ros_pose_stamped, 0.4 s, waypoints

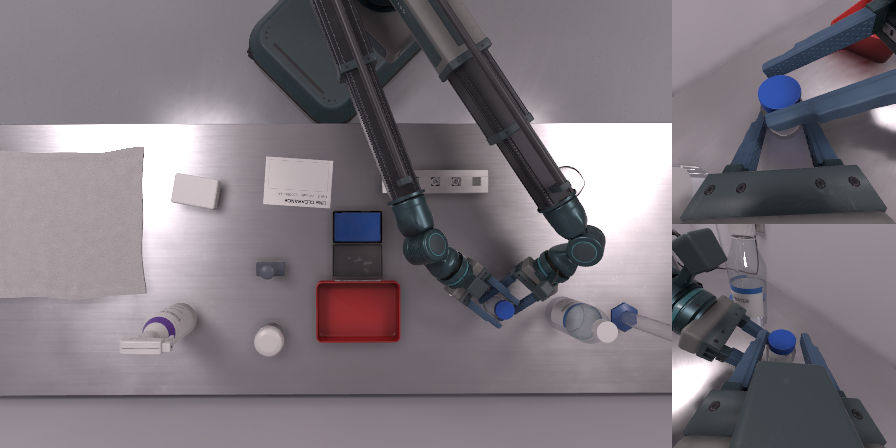R 373 837 79, -12 93 -34, 99 12 0, 49. L 376 837 19, 81 3 -59, 4 -100 0, 45. Camera 483 454 1108, 1 1 -100, -70 71 0
right_pose: {position: {x: 0.3731, y: 0.8370, z: 0.0785}, orientation: {x: -0.542, y: -0.614, z: -0.379, w: 0.431}}
right_gripper: {position: 0.0486}
left_pose: {position: {x: 0.3760, y: 0.8367, z: 0.0187}, orientation: {x: -0.892, y: -0.020, z: -0.452, w: 0.008}}
left_gripper: {position: 0.0452}

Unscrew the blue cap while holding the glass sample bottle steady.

right_pose: {position: {x: 0.3706, y: 0.8363, z: 0.0782}, orientation: {x: -0.642, y: -0.511, z: -0.447, w: 0.357}}
right_gripper: {position: 0.0488}
left_pose: {position: {x: 0.3761, y: 0.8361, z: 0.0173}, orientation: {x: -0.893, y: -0.020, z: -0.450, w: 0.008}}
left_gripper: {position: 0.0192}
